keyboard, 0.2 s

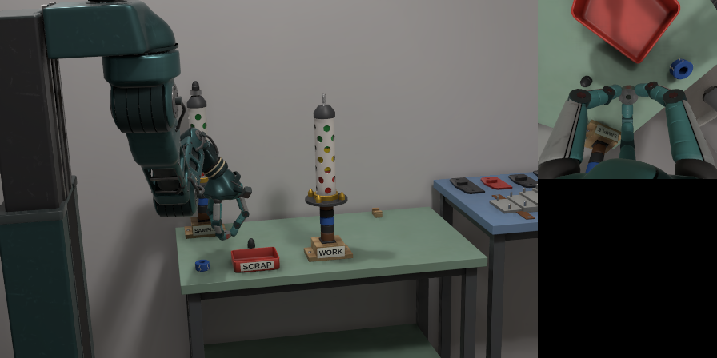R -136 657 1930, 0 100 0, -97 0 -22, 22, tips 0 -18 151, 18 10 152, -16 9 151. Base. Camera 721, -1 26 96, 100 4 0

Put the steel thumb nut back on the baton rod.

> d20 r43 s1 q2 x15
